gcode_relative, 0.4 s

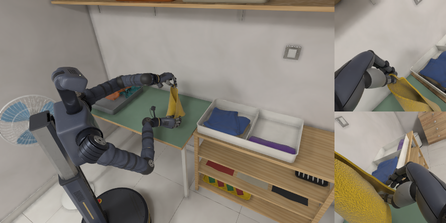R 637 35 959, 84 45 -31, 47 -88 0, 20, tips 15 29 124, 21 64 125, 4 65 125, -13 66 122, -27 67 109. L 657 81 1182, 49 9 -87, -85 -15 -50, 0, tips 14 -41 126, 24 -53 126, 7 -54 127, -10 -43 56, -22 -42 50. Base. Camera 121 -997 1880, 32 73 -60, 88 -46 -9

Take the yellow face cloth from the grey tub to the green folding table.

T1 G91 G1 X0.0 Y0.0 Z0.0 A0.0 B0.0 C0.0 S6.1
T1 M100 (thumb) 0.0 8.8 0.0
T1 M100 (index) 0.0 -6.4 0.0
T1 M100 (middle) 0.0 -7.6 0.1
T1 M100 (ring) 0.0 -8.0 0.0
T1 M100 (little) -0.1 -9.6 0.1
